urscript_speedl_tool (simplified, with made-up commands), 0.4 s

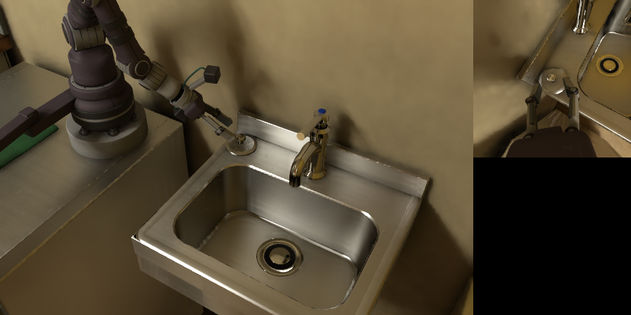R -27 587 754, 69 72 11, 16 0 -99, 40. Camera 1513, -1 66 75, 100 1 0

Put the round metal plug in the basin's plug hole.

speedl(in_tool([0.001, -0.002, 0.069, 0.00, 0.00, 0.00]), a=5)
rq_move(144)
